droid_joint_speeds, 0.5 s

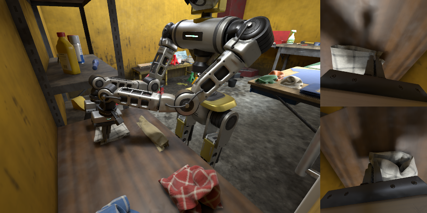R joints 28 -3 -4 82 1 -99 -86, 520 -174 855, 18 4 -98, -98 -2 -18, 3. L joints 40 -14 -35 60 13 -86 -50, 512 -66 853, 18 -15 -97, 98 4 18, 3. Torso joints 483. Base. Camera 580 517 1269, -46 -76 -46, -85 52 -2

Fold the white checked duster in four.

[0.02, 0.00, 0.00, -0.07, 0.01, 0.02, 0.00, 1.00, 0.02, -0.01, 0.02, -0.06, 0.03, 0.03, -0.02, 1.00, 0.000, 0.000, 0.000, 0.000]
